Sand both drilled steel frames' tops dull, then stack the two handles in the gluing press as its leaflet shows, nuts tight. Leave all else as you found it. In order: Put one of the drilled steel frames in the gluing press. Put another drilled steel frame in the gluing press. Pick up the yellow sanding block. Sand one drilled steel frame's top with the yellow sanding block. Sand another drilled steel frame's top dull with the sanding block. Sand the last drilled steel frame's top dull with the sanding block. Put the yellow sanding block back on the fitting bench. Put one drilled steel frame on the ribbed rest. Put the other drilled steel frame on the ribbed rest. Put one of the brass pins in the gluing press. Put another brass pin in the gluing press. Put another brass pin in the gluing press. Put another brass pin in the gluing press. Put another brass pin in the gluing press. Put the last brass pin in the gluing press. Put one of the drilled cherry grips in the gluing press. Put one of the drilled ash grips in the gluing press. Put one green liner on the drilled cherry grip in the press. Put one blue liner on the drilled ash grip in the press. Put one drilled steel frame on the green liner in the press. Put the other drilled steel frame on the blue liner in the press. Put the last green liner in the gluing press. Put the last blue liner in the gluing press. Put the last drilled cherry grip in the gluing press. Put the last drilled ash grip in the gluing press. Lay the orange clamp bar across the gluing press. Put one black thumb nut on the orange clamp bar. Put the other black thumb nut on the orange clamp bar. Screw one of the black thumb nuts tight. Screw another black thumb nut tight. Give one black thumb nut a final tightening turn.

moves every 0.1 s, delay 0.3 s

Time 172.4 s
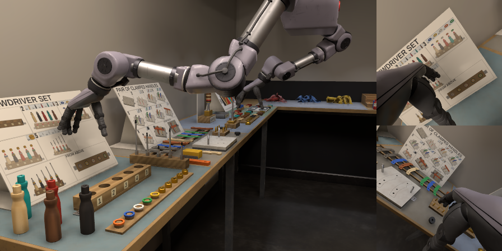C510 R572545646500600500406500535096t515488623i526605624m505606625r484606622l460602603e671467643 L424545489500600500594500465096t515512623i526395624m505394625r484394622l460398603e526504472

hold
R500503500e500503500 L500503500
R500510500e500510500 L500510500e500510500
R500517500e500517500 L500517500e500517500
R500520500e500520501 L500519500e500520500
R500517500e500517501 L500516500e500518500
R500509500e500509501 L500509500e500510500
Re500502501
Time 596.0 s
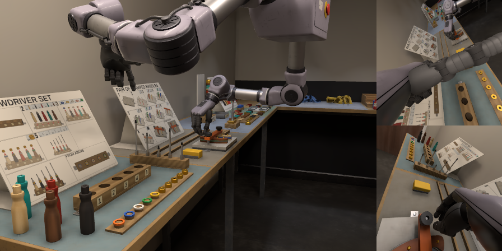C510 R513566593500600500417500444006t513535625i521557625m505556625r489540566l473538560e606523584 L452516485500598483500483402076t622499532i530357597m505460564r489462559l473464555e493487410

R504499500
R509499506
R514500513
R520500513
R523501506
R522501494
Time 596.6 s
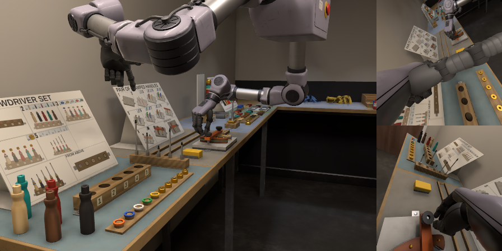C510 R515566593500600500417500444004t515537624i521557625m505556625r489540566l473538560e608523584 L452516485500598483500483402076t622499532i530357597m505460564r489462559l473464555e493487410

R519501484
R515501478
R511501476
R503503473m500504502
R492503476m500507503
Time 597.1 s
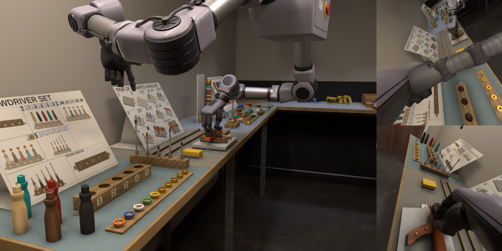C510 R525565595500600501417500444002t515537624i521554625m505555625r489540566l473538560e619519588 L452516486500599483500483401076t622499532i530357597m505460564r489462559l473464555e493487410

R482502483m500509504
R476501492m500510505
R474499498m500506502
R475499501m500501500
R478500509m500497499
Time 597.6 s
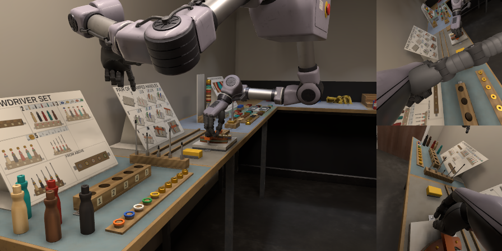C510 R525566584500600500417500444003t515537624i521556625m505555625r489540566l473538560e619522578 L452516485500598483500483402076t622499532i530357597m505460564r489462559l473464555e494487410

R481499519
R492499526t494498501m500497499
R505501526t494494502
R514502523t497493502
R517501521
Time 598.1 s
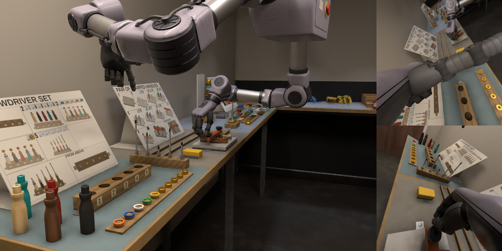C510 R513565586500600500417500444000t518542623i521557625m505558626r489540566l473538560e606524578 L452516485500598483500483402076t622499532i530357597m505460564r489462559l473464555e494487410

R520500514t501499500
R523500505t502501500
R522501493
R519502484
R515501478
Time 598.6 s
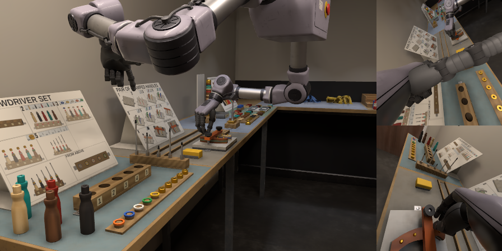C510 R519566597500600500417500444006t513536625i521557625m505556625r489540566l473538560e611521588 L452516485500599483500483401076t622499532i530357597m505460564r489462559l473464555e494487410

R511501476
R504503473m500504502
R493503475m500507504
R483502482m500509505
R476501492m500510505
